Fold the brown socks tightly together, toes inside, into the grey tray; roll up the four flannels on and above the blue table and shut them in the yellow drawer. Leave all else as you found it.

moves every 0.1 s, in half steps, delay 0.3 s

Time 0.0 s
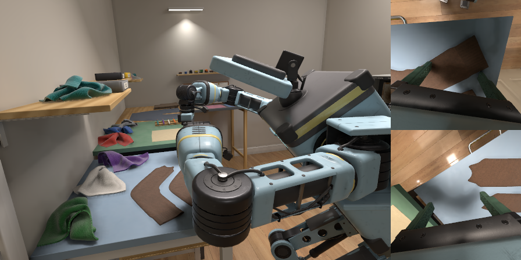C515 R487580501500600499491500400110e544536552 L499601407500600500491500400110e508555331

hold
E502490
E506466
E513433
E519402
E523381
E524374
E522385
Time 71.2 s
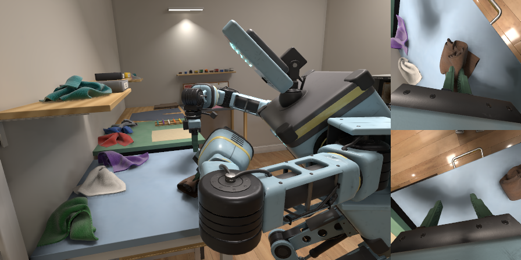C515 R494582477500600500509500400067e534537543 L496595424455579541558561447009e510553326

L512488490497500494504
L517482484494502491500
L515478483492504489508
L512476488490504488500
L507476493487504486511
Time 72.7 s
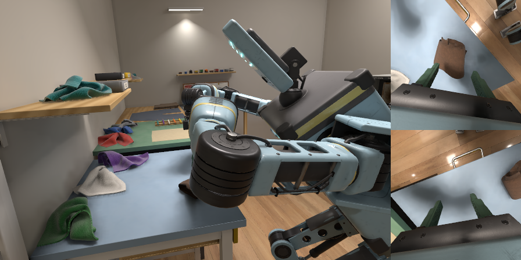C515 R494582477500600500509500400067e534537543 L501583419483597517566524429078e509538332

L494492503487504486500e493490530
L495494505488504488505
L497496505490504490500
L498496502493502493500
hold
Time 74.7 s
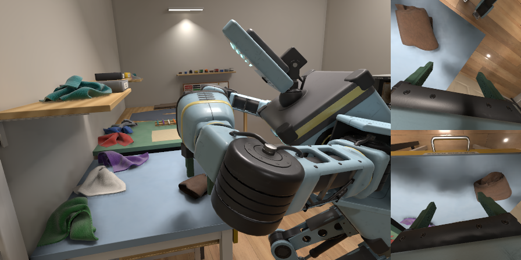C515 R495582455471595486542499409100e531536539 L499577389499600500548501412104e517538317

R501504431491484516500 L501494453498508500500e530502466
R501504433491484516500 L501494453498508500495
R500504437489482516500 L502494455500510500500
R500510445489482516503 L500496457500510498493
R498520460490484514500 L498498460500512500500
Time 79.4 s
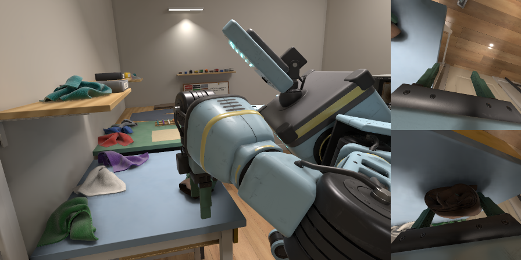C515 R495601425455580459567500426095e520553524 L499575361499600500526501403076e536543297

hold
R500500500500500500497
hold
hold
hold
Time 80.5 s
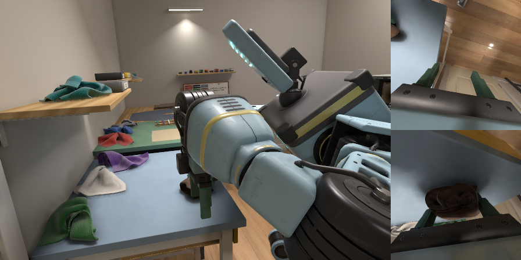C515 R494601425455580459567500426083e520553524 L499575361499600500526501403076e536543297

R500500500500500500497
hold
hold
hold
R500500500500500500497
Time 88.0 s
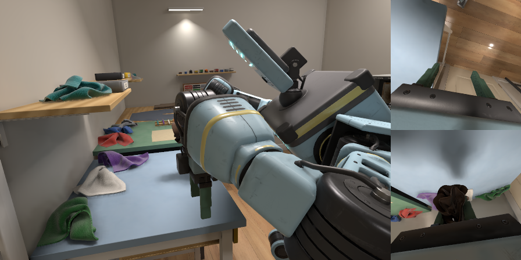C515 R483563462438578490516501401027e535533542 L499575361499600500526501403076e536542297

R490478543500520502500
R493486530500514502500
R497492517500508502500
hold
hold
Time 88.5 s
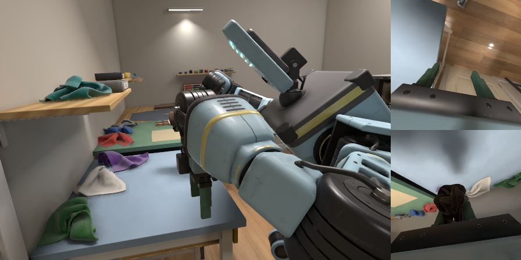C515 R480556477436577504494500400026e540530546 L499575361499600500526501403076e536543297

hold
R500498500 L500498500
R500492500e498498498 L500492500e498502502
R502482500e495496497 L500482500
R502472500e497488496 L500472500e497490505
R502464500e499480496 L502464500e497488505
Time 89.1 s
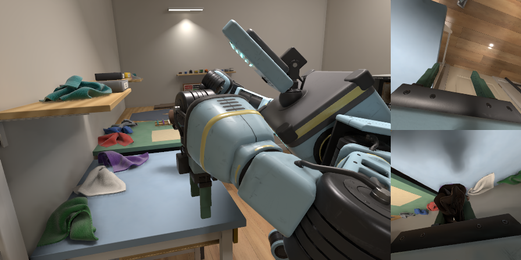C515 R479555478435576506491500400026e540530547 L499574361499600500526501403076e536543297

R500456500e499472494 L502458500e497478507
R500450500e501466494 L500450500500500502500e497470507
R500450500e501466494 L500450500e497470507
R500462500e501472496 L500462500e499474506
R500464500e501470496 L498466500e499472504
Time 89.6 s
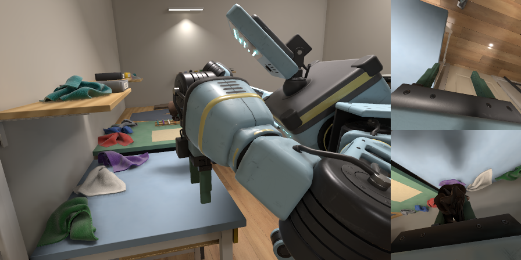C515 R480545478435576506492500400026e540525546 L499565361499600501526501403076e535539298

R500460500e501468496 L498462500e499470506
R500458500e501466496 L500458500e499468504
R500460500500502502500e504466497 L502460500e501468506
R500464500e504468497 L500464500e503470504
R500466500e504468497 L500468500e501470504
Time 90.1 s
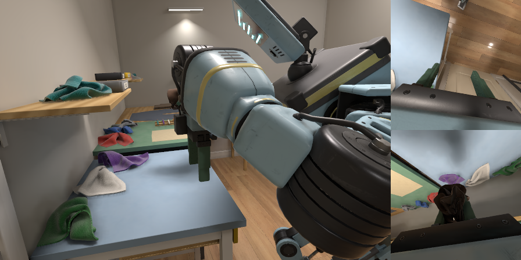C515 R480532478435576505492500400026e541514544 L499552361498600501525501403076e534529300

R500470500e502472498 L500470500e501474504
R500464500e502468498 L500462500e501470504
R500456500e504462497 L500456500e501464504
R500458500e504464497 L500460500e501466504
R500462500e504466497 L500462500e501468504
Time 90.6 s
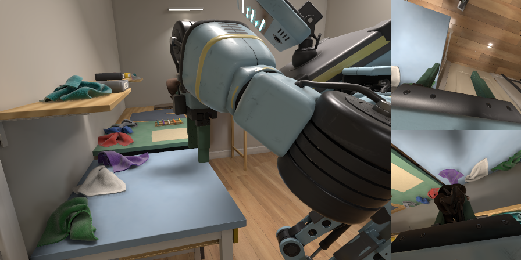C515 R480523478435576506491500400026e541508544 L499543361499600501526501403076e535523301

R500464500e504466499 L500462500e501468504
R500462500e506464499 L500462500e503466504
R500462500e506464499 L500464500e503466504
R502462500e506466497 L500464500e505466503
R500456500e506460497 L500456500e505460503
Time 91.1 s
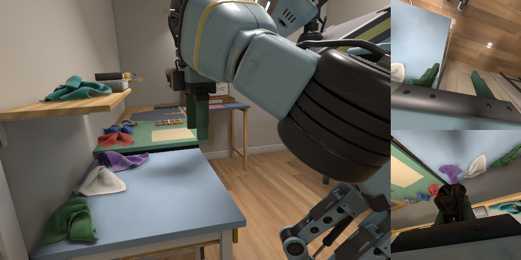C515 R480512478435576506491500400026e542498543 L499532361498600501526501403076e535513302

R500456502e508458499 L500458500e507458503
R500460502e510458498 L500460500e507458503
R500464500e510462498 L500464500e507462503
R500470500e507468497 L500468500e507468505
R498476500e512468498 L500476500e511466502
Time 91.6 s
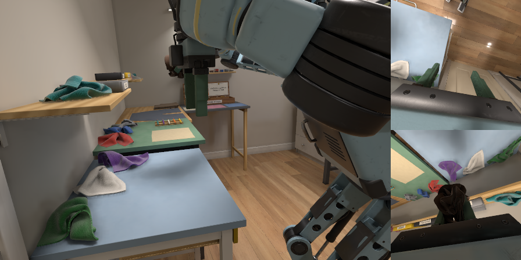C515 R480501478435576506491500400026e544487542 L499521361498600501525501403076e536503303

R498488500500500498500e510476498 L500486500e513472502
R498502500 L500500500500500498500
L498502500
hold
hold
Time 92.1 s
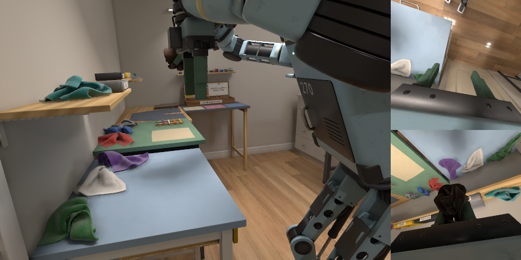C515 R480495478435576506491500400026e546478541 L499514361499600501526501403076e538494303

R502496500
hold
E502509
E508532
E514563
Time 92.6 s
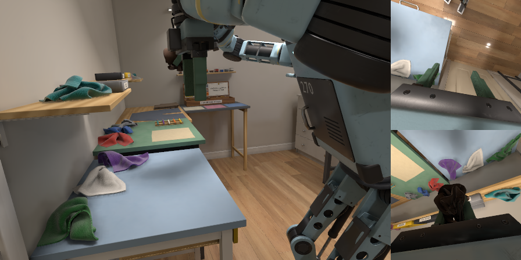C515 R479496478436576506491500400026e546479541 L499515361499600501525501403076e538494304

E519585
E519588
E515568
hold
hold
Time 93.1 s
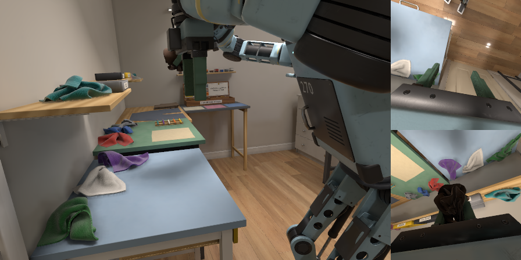C515 R479496478436576506491500400026e546479541 L499515361499600501525501403076e538494304

hold
R500498500 L500500500
hold
hold
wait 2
E500495
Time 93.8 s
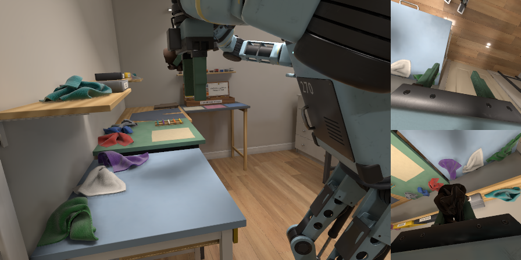C515 R479496478435576506491500400026e546479541 L499515361499600501525501403076e538494304

E500474
E500443
E500412
E500396
E500400
E500424
hold
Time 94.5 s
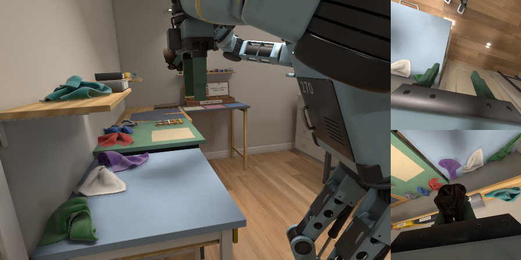C515 R479496478435576506491500400026e546479541 L499515361499600501525501403076e538494304

hold
hold
hold
hold
hold
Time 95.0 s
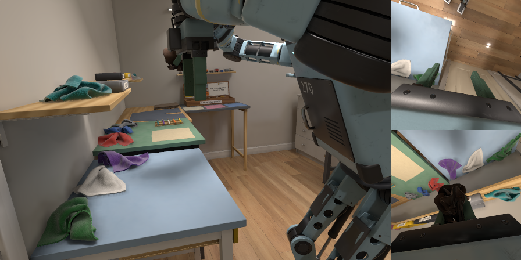C515 R479496478435576506491500400026e546479541 L499515361499600501525501403076e538494304

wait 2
B500499501
B501498502
B501496503
B501495503
B501494504
B502493505
B502492506
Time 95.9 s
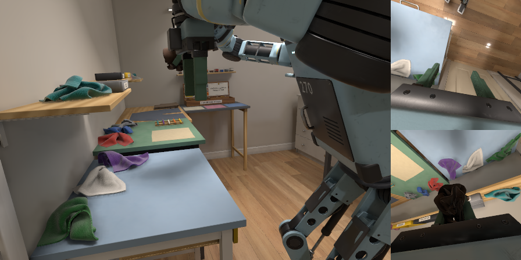C515 R479496479435576505492500400026e545479542 L499515362499600501526501403076e539494305

B502491507
B502491507
B503490507
B503490508
B502490508
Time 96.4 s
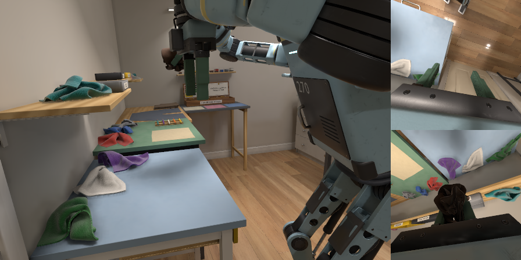C515 R477496480435576504494500400026e543479545 L500515364499600501528501404076e541494307

B502490507
B502490507
B502491507
B502492506
B502493505
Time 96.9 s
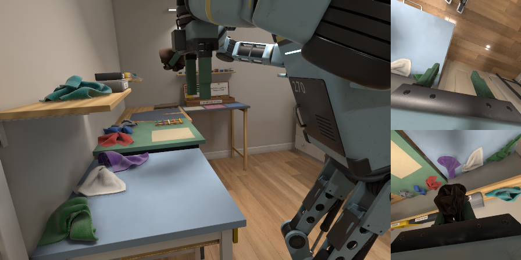C515 R475495482435576502497500400026e538479548 L501515366499600501531501405076e543494310

B502494505
B502495504
B501496503
B500497502
hold
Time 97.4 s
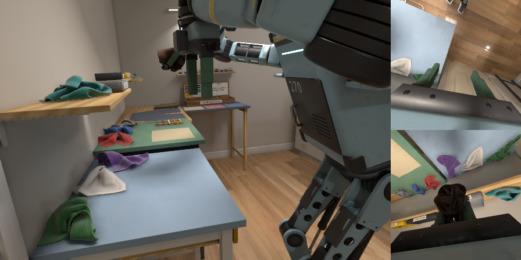C515 R472495483435576501499500400026e534479551 L501515368499600500533501406076e545494313

B500499501
B501498501
B501497502
B501496503
B501495504
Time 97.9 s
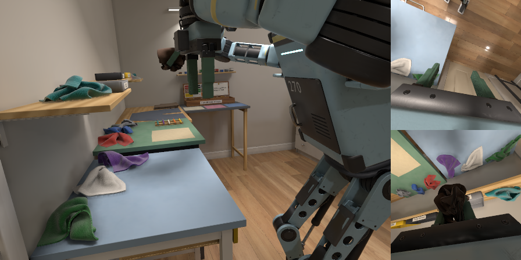C515 R472495483435576500500500400026e534479551 L501515368499600501534501406076e546494314

B502494505
B502493506
B502492506
B502491507
B502490507
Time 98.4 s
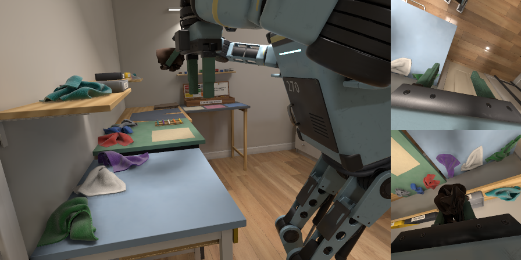C515 R471495484435576499501500400026e531478553 L502515369499600501535501406076e547494316

B502490507
B502490507
B503490508
B503490508
B502491507
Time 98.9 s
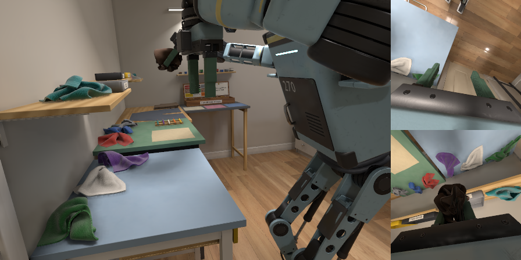C515 R468495485435576498504500400026e527478556 L502515372499600500538501407076e549494320

B502491506
B502492506
B502493506
B502494505
B501495504
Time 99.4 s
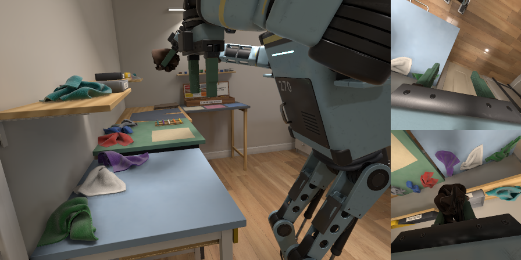C515 R466495486435576496506500400026e523479559 L503515374499600500540501408076e551494322

B501496503
B501497502
hold
hold
B500499501
